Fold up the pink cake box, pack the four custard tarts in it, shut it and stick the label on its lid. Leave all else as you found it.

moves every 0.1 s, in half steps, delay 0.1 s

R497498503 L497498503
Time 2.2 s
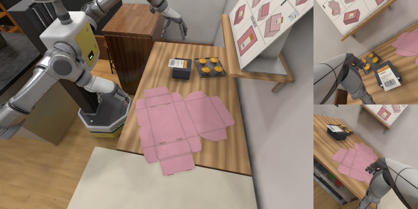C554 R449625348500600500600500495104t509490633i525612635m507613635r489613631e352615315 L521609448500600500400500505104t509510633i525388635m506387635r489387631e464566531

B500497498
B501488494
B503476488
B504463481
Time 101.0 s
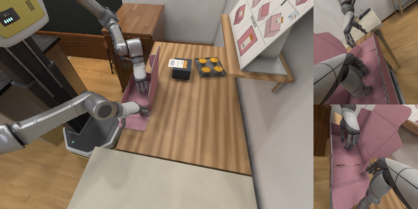C554 R467652344500600500581500558104t509490633i524612635m507613635r488613632e377584279 L474660398509600500482501598037t514476634i525423635m506423635r489422631e420604496

R493500581
R505502580500506500500
R510504575500516500500
R513506567500526500500
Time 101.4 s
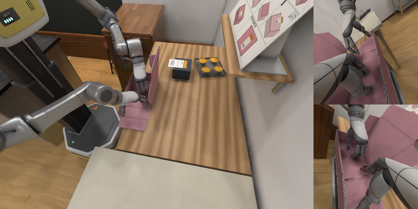C554 R466653360500600500584500555104t509490633i525611635m506612635r488613632e380592289 L474660398509600500482502598037t514476634i525423636m506423635r489422631e420604496

R512506555500534500500 Li501491501
R516502542500538500500
R516496532500534500500
R509466515498516502500
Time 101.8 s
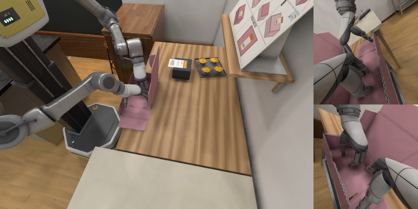C554 R469653370499600500595500533104t509490633i525611635m507613635r488612632e380602302 L474660398509600500483502598037t514476634i525422636m506423635r489422631e420604496

R493440495495498507500e527470479
R463438476496488509500
R431458468496486511500r500501499
R409480462494484513500
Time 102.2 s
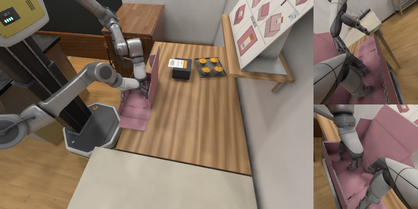C554 R463643367494600497593506536104t509490633i525611635m507613635r488613632e381597295 L474660398509600500483502598037t514476634i525422635m506423635r489422631e420604496

R401490460494484513500
R401496460494484513500
R399498462496484511500
R399498462496484511500
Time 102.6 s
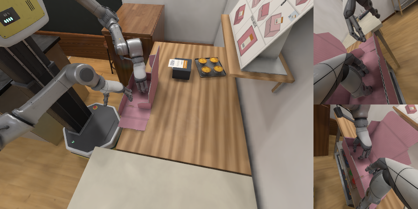C554 R442641359488599492588514546104t509490633i525611635m507613635r488613631e369593284 L474660398509600500483502598037t514476634i525422635m506423635r489422631e420604496

R404506463496486511500 Lt500501500
R426532473496490509500
R456556484497494507500e466500490
R505552481 Li501491501
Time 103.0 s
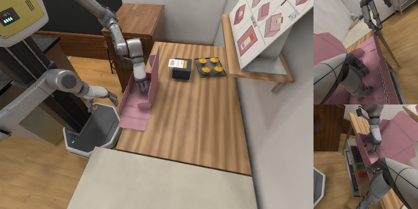C554 R427647353483598489583520552104t509490633i525611635m507613635r488613631e359591278 L474660398509600500483502598037t514476634i525423635m506423635r489422631e420604496

R549528477
R576508482500502500500
R584498492500504500500
R583494507500506500500
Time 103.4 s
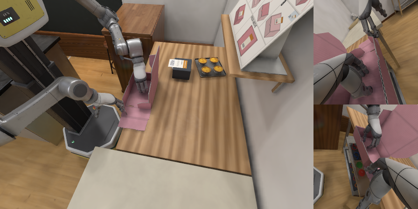C554 R437651350482598489583521551104t509490633i525611635m507612635r489613631e363590278 L474660398509600500483502599038t514476634i525423635m506423635r489422631e420604496

R574494527
R550496552
R524498571500502498500
R492498575
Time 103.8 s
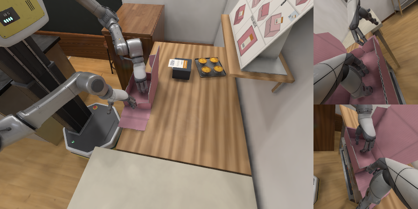C554 R451650359482598489585521549104t509490633i525610636m507613635r488613631e378592288 L474660398509600500483502599038t514477634i525423635m506423635r489422631e420604496

R471494564i500503499
R480466532502496500500 Li500491501
R498440500504496497500
R508448476508502488500
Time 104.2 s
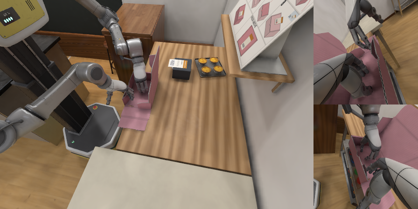C554 R448645367483598490584520550104t509490633i525613635m507613635r488613631e379595292 L474660398509600500483502599037t514476634i525422635m506423635r489422631e420604496

R502476467514512479500
R494498467520518474500 Lt500500501
R490504469521520474500i500499500 Li501491502
R490510469521520474500e403528492
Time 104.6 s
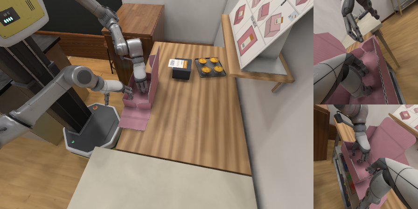C554 R448641361499600503591499542104t509490633i525612635m507613635r488613631e364597286 L474660398509600500483501599037t514476634i525422635m506423635r489422631e420604496

R492512471519520472500
R492512471519520472500
R492512471519520472500
R491514471519520472500 Lt500501500
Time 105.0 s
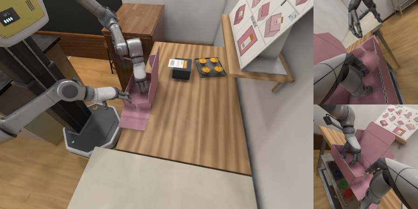C554 R448642356519597516593477527104t509490633i524607636m507613635r488613631e344603288 L474659398509600500483502599037t514476634i525422636m506423635r489422631e420604496

R491514471521520472500
R491514473521520472500
R491514471519520472500 Li501491501
R491514473519520472500
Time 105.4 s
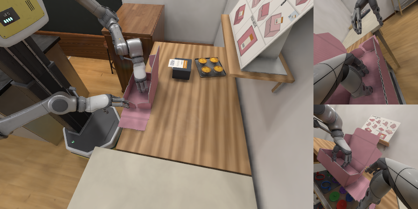C554 R447644350540588525589456510104t509490633i524607636m507613635r488613631e324611300 L474660398509600500483502599037t514476634i525423636m506423635r489422631e420604496

R493516473519520472500
R493516473520522474500
R491516473520522474500
R491516473519522472500
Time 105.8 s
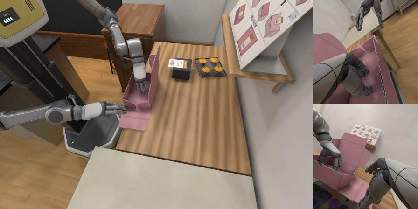C554 R446646345560575530580440490104t509490633i524607636m507613635r488613631e311618323 L474660398509600500483502599037t514476634i525422635m506423635r489422631e420604496

R491516473519520472500
R493516475519520472500
R493516475519520474500
R493516475520522474500
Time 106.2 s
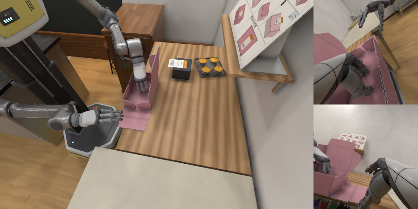C554 R445648340577557530564429471104t509490633i524607636m507613635r488613631e308621344 L474660398509600500483502599037t514476634i525422635m506423635r489422631e420604496

R494514477518520476500
R497510486513512483500
Lt500501500
R502500498500502500500
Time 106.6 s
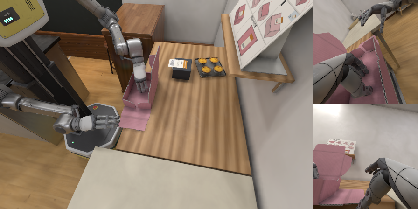C554 R445650337586544527551425459104t509490633i524607636m507613635r488613631e311621354 L474660398509600500483502599037t514476634i525422635m506423635r489422631e420604496

hold
hold
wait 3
R500502498
hold
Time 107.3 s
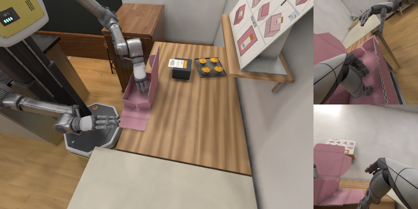C554 R445650336586545526552425459104t509490633i524607636m507613635r488613631e311621354 L474660398509600499483502599038t514476634i525422635m506423635r489422631e420604496

hold
hold
R509524502502498500500 Lt500501501i502491501
R519548505504496497500
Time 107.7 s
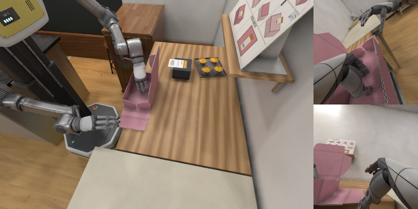C554 R445652336585545527552425459104t509490633i524607636m507613635r488613631e312622354 L474660398509600499483502599037t514476634i525422635m506423635r489422631e420604496

R529554503504494497500
R534544498 Li501492501
R541524492
R543502490 Li501492501
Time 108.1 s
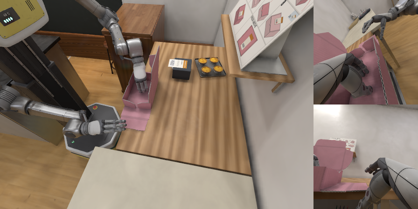C554 R452661336585543530552425459104t509490633i524607636m507613635r488613631e322624351 L474660398509600500483502598037t514476634i525422635m506423635r489422631e420604496

R537482489
R526468489502500502500
R518456488505496503500 Lt500502500
R512450490507492507500 Li501493501
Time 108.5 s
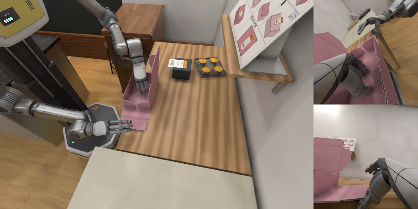C554 R458655334585543531553426458104t509489633i524607636m507613635r488613631e325624347 L474660398509600500483502598037t514476634i525422635m506423635r489422631e420604496

R517454491513488514500
R523464492520484519500
R525476493522482520500
R528484495524480522500t500502501
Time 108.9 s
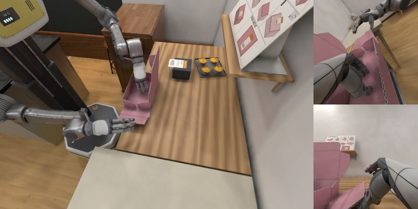C554 R462648333575548545566439456104t509489633i524607636m507613635r488613631e325623332 L474660398509600500483502598038t514476634i525422635m506423635r489422631e420604496

R526488495524480522500t500502501
R526490495524482522500
R524492498525484524500t500502501
R527494501525484526500 Li501492502
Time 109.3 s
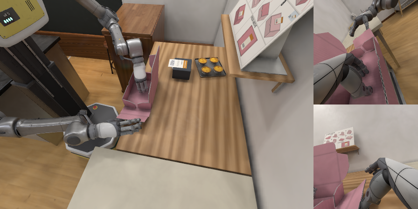C554 R467646334560549563580458456104t509490633i524607636m507613635r488613631e332617310 L474660398509600500483502598038t514477634i525422635m506423635r489422631e420604496

R527496501523486526500 Lt500501501
R529496503523488526500
R527496505525490526500
R530496507524490528500
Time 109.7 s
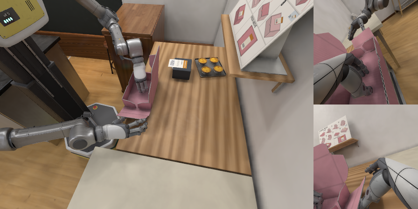C554 R472645335545546577589481459104t509489633i524607636m507613635r488613631e344608294 L474659398509600500483502598038t514477634i525423636m506423635r489422631e420604496

R532492510518492531500t500502501
R536488516510496533500
R539486523503498536500
R540484527499500537500e582444468
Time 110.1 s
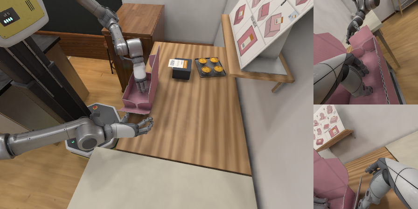C554 R479644338531547583592506461104t509490633i524607636m507613635r488613631e358597283 L474659398509600500483502598038t514477635i525423636m506423635r489422631e420604496

R540482537498506535500 Li502491501
R537482546500514531500
R535482556501518526500
R532486561497522519500 Li502490501
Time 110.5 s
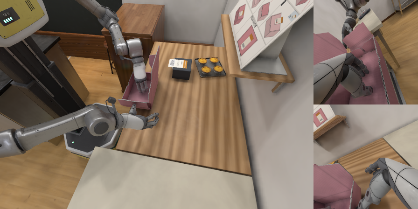C554 R485641345526552581586525456103t509490633i524607636m507613635r488613631e368593283 L474659398509600500483502598038t514477635i525423636m506423635r489422631e420604496

R524494563493524505500
R516502562490524492500e492576597 Lt500501500
R506514556488520480500e471580605 Li501491501
R499528551488512470500t500501500e456576610
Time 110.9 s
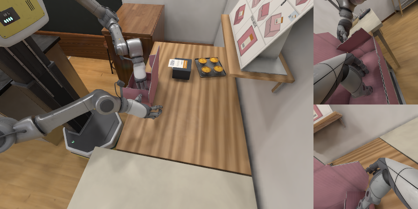C554 R490640358539556573578522441104t509490633i524607636m507613635r488613631e369607302 L474660398509600500482502598037t514476634i525422635m506423635r489422631e420604496

R494538544490500467500e456558592 Lt500501500
R495540536494488469500
R496536521495478472500t500499500
R498532511495472474500
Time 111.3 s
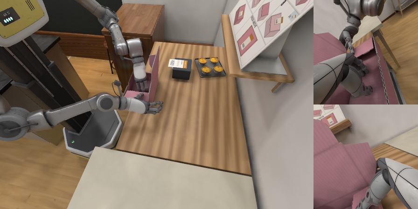C554 R490647365545551573584502446102t509492633i524607636m507613635r488613631e363615314 L474660398509600500483502598037t514476634i525422635m506423635r489422631e420604496

R499526504496468476500i501506498
R498524502496468478500t500498499
R498518498497480486500
Ri500504499
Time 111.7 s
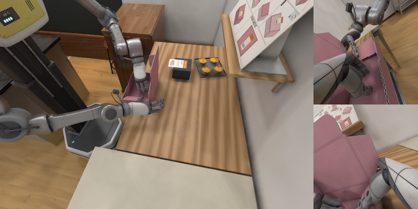C554 R490649367538546580592491462102t509493634i525610636m507613635r488613631e367612311 L474660398509600499483502598037t514476634i525422635m506423635r489422631e420604496

Rt499495499i500504499
Rt499494498i500504499
L496512501t500502501i501493501
L496484501
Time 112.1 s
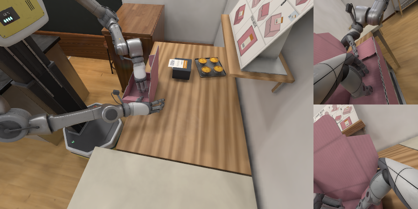C554 R491649367538546580592492462104t509493634i525614634m507613635r488613631e367612311 L474660398509600500483502599037t514475634i525421635m506423635r489422631e420604496

Rt499494498 L496452499t499503501e507492507
Ri500499500 L494422489500504500500t500501500i500501500e519486505
R491516494t500496498 L483418475496510501500t500499499i499506499
Rt500498499 L472440448492520501500i499507499
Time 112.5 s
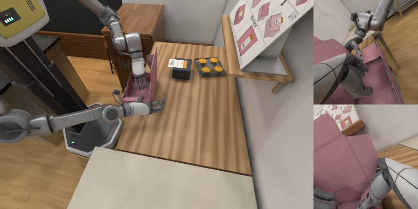C554 R491649367537547580592492462104t509493633i525613634m507613635r488613631e368612310 L472647396509600499486503599041t514477634i525418636m506423635r489422631e423602497

Rt500499499 L460468426488530502500t500499500
Rt500500501 L453484411486534503500
Rt500500501 L452490409486534503500
L453492415486532501500
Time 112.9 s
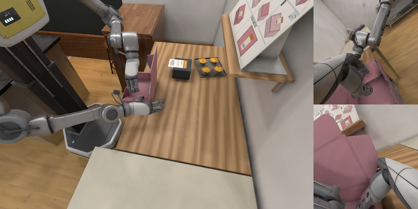C554 R491649367536547580592492463103t509494634i525613634m507613635r488613631e368612309 L464643381507599490505510599038t514476634i525422635m506423635r489422631e428600491

Rt500500499 L460492426486528503500
L475494454490518502500
Rt500500499 L492498481496508501500
hold
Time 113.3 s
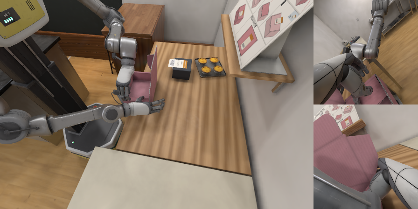C554 R491649367537547580592492463101t510496633i525613634m507613635r488613631e368612310 L458641368504598481522517596038t514476634i525422635m506423635r489422631e432600482

Rt500499500
Rt500498500
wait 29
L498502498
L497520493504496499500
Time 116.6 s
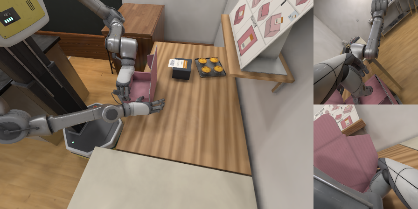C554 R491649367536547580592492463102t510495634i525613634m507613635r488613631e368612309 L458641369504598481522518596038t514476634i525422635m506423635r489422631e432600482

R495514493 L495538487506492499500
L495546487504492499500
R495512493 L497544493502494500500
L500538498500494500500
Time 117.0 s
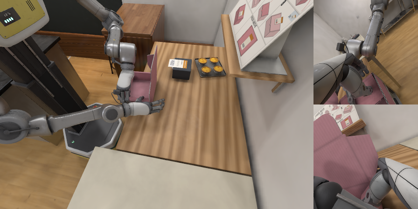C554 R491649367536547580592492463102t510495634i525613634m507613635r488613631e368612310 L457648367504599484518515597038t514476634i525422635m506423635r489422631e430603479

L498536502
L497532496498498500500
L496524491
hold
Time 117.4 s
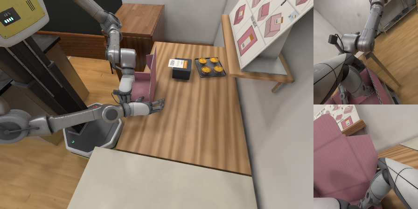C554 R491649367537548580592491463101t510495634i525613634m507613635r488613631e367612310 L457655366504599484515515598038t514477634i525422635m506423635r489422631e427605478

L499504496
hold
hold
Lt500499499
hold
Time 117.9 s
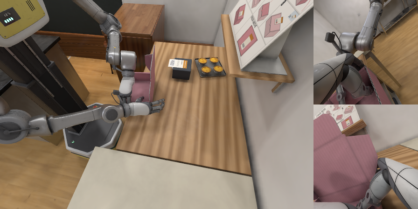C554 R491649367536548580593491463102t510495634i525613634m507613635r488613631e367612309 L457656366505599484515515598038t514477634i525422635m506423635r489422631e426605478

Lt500498499
Lt500498500
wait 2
Lt500498500
Lt500500501i500503500m500503500r500502500
L497502496t500501500i500505500m500505500r500504500
R493510495 L499504496m500505500
